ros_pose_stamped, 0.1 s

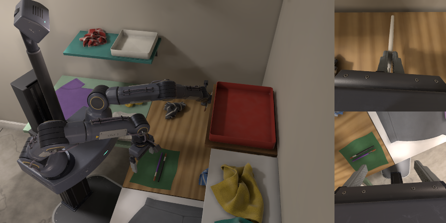R 444 41 1063, 0 0 -100, 0 -100 0, 110. L 395 763 823, -9 61 -78, 98 21 6, 10. Base. Camera 998 -572 2154, -41 59 -70, 84 55 -2
right_pose: {position: {x: 0.4440, y: 0.0411, z: 1.0635}, orientation: {x: 1.000, y: 0.000, z: -0.001, w: 0.001}}
right_gripper: {position: 0.1100}
left_pose: {position: {x: 0.3945, y: 0.7628, z: 0.8227}, orientation: {x: -0.588, y: -0.740, z: -0.226, w: 0.238}}
left_gripper: {position: 0.0096}
base: {forward: 0.0000, left: 0.0000, turn_left: 0.000}

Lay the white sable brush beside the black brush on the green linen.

right_pose: {position: {x: 0.4442, y: 0.0412, z: 1.0635}, orientation: {x: 1.000, y: 0.000, z: -0.001, w: 0.000}}
left_pose: {position: {x: 0.3948, y: 0.7404, z: 0.8338}, orientation: {x: -0.627, y: -0.708, z: -0.233, w: 0.226}}
left_gripper: {position: 0.0070}
base: {forward: 0.0000, left: -0.0002, turn_left: 0.000}
